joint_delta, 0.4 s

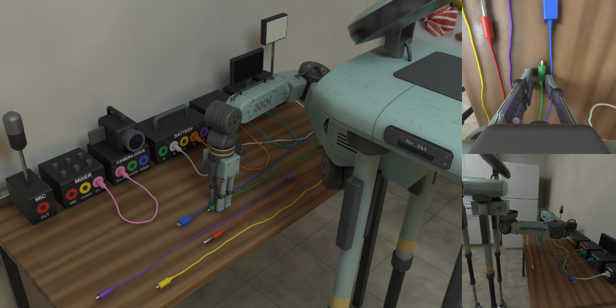R joints 41 96 -77 139 103 -90 7, 495 167 26, 0 7 -100, 100 4 0, 23. Torso joints 576. Base. Camera -337 893 905, 61 -57 -55, -68 -74 0

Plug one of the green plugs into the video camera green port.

R500497495509495503508500 B500500500
